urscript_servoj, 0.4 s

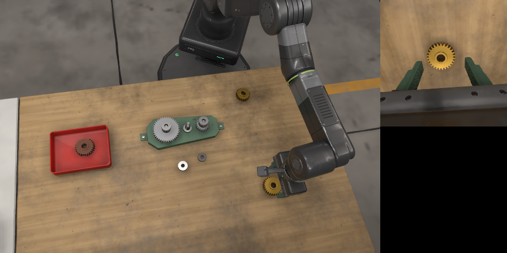R joints -33 58 34 0 87 -84, 679 330 53, 0 0 -100, -89 -45 0, 74. Torso joints 345. Base. Camera 952 85 929, -38 -5 -92, -29 96 7
servoj([-0.5831, 1.0154, 0.6019, -0.0028, 1.5245, -1.4593])
rq_move(85)
set_torso([0.345])
set_base([0.000, 0.000, 0.0000])

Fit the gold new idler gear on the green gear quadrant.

servoj([-0.5802, 1.0272, 0.6020, -0.0028, 1.5142, -1.4447])
